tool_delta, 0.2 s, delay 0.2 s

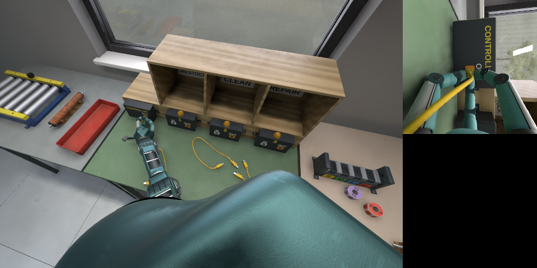R -305 717 556, -14 10 99, 54 -83 16, 4, tips 0 -14 150, 12 7 150, -3 1 150. Base. Head -43 57. Camera 768, 0 84 54, 100 0 0

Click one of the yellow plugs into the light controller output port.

R499501515500498501518t501526483i469479472m524486479 B500500500
